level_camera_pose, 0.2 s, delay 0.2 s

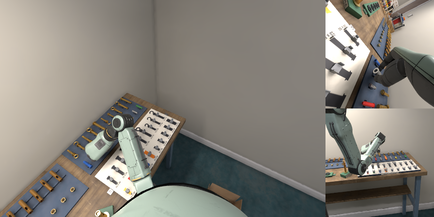R -322 734 335, -40 88 27, -63 -5 -78, 3, tips 19 40 149, 21 73 150, 8 52 84, -13 49 74. Base. Camera 790, 0 76 65, 100 0 0
R419683334460588527437495422003t500500500i500500500m500500500r500500500 B500500500

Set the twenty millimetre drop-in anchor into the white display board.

R435677344479588544407495465000t502515495i502486496m500500494r500501497
